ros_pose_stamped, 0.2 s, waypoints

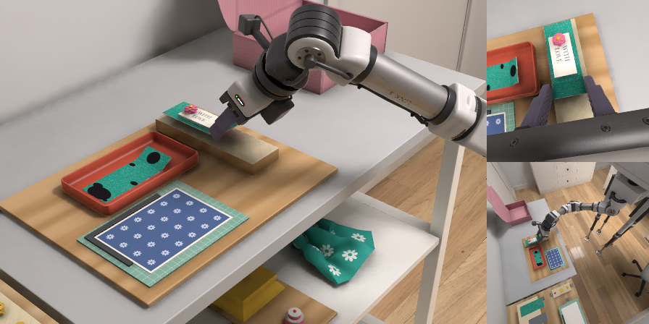R 857 -151 58, 61 -11 -78, -18 -98 0, 47. Camera 354 683 617, 42 -73 -54, -86 -50 0
pose: {position: {x: 0.8574, y: -0.1507, z: 0.0583}, orientation: {x: 0.940, y: -0.085, z: 0.329, w: 0.031}}
gripper: {position: 0.0472}

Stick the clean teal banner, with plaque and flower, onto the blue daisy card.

pose: {position: {x: 0.8560, y: -0.1411, z: 0.0713}, orientation: {x: 0.943, y: -0.039, z: 0.330, w: 0.015}}
gripper: {position: 0.0467}
